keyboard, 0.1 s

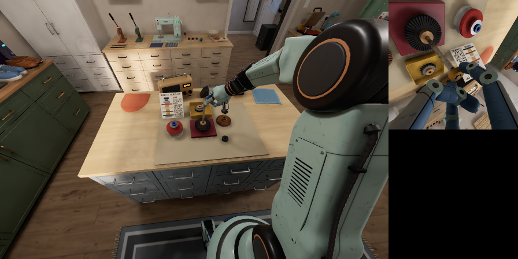R 67 448 528, -57 78 26, -71 -63 33, 31, tips 0 29 102, 19 8 151, -20 8 151. Base. Head -6 51. Camera 667, 0 78 63, 100 0 0

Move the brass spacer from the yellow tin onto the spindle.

> f2 x14
